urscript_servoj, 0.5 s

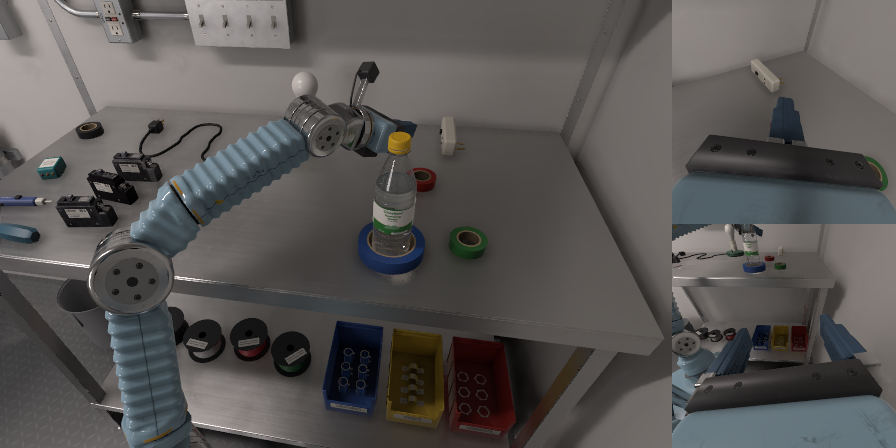R joints 16 -43 -19 115 48 86 86, 242 -292 971, 65 73 -21, 76 -63 17, 94. L joints 12 6 19 71 149 -35 6, 639 346 1033, 93 7 -35, 6 -100 -4, 0. Torso joints 247. Camera 156 -131 1382, 42 63 -65, 82 -57 -3
servoj([0.2850, -0.7517, -0.3229, 2.0025, 0.8374, 1.5043, 1.4952]) # right
rq_move(0) # right
servoj([0.2164, 0.1037, 0.3266, 1.2468, 2.6028, -0.6118, 0.1048]) # left
rq_move(255) # left
set_torso([0.247])

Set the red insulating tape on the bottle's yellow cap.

servoj([0.1902, 0.2349, 0.3152, 1.1928, 2.5539, -0.7283, 0.1740]) # left
rq_move(36) # left
